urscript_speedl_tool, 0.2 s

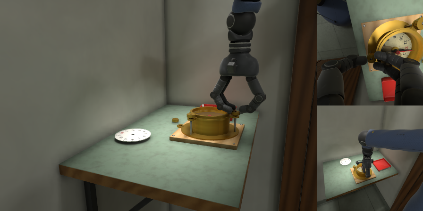R 232 196 699, 0 100 0, -80 0 60, 15, tips 0 -18 158, 15 19 161, -15 19 161. Base. Camera 279, -1 23 97, 100 3 0

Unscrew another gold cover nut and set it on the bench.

speedl(in_tool([-0.004, 0.002, 0.000, 0.00, 0.00, -1.08]), a=5)
rq_move(255)
set_thumb([0.000, 0.027, -0.020])
set_index([0.000, -0.030, -0.012])
set_middle([0.000, -0.031, -0.012])
set_base([0.000, 0.000, 0.00])
